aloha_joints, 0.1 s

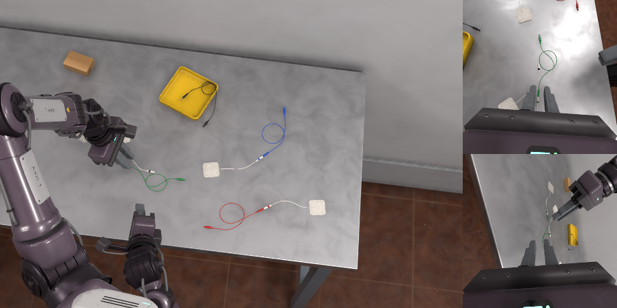R joints 21 -4 -84 101 17 -59 124, 300 304 61, 45 68 -58, 54 31 78, 16. L joints -20 134 -38 113 3 29 -112, 367 433 46, 19 -34 -92, -87 -50 0, 16. Torso joints 672. Camera 62 -177 1634, 29 26 -92, 74 -67 4
[-0.354, 2.334, -0.664, 1.980, 0.050, 0.513, -1.958, 0.15, 0.360, -0.066, -1.470, 1.769, 0.297, -1.029, 2.167, 0.14, 0.672]

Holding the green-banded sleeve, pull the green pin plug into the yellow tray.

[-0.373, 2.324, -0.653, 1.976, 0.046, 0.495, -1.964, 0.15, 0.359, -0.066, -1.469, 1.769, 0.296, -1.029, 2.167, 0.14, 0.672]
